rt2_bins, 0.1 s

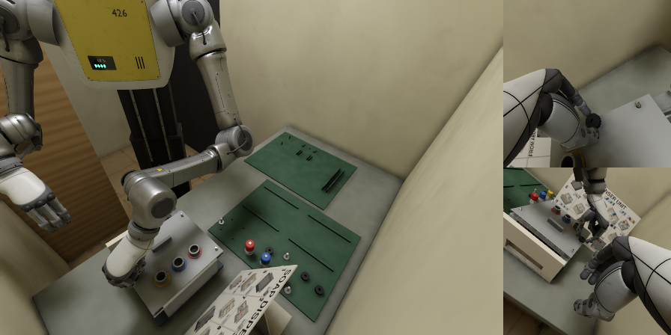R 466 -164 213, 6 6 -100, 73 68 9, 33, tips 15 26 135, 25 75 135, 6 76 135, -11 76 131. L 620 25 140, -2 0 -100, -71 71 1, 12, tips 16 -32 134, 16 -73 136, 7 -49 67, -11 -46 60. Base. Camera 916 234 752, -72 18 -67, 19 98 6

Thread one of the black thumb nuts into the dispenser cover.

0 128 128 128 128 128 128 173 128 128 128 128 128 128 128 128 128 128 128 128 126 133 139 128 128 132 203 128 130 128 128 128 128 128 127 129 128 129 132 128 128 128
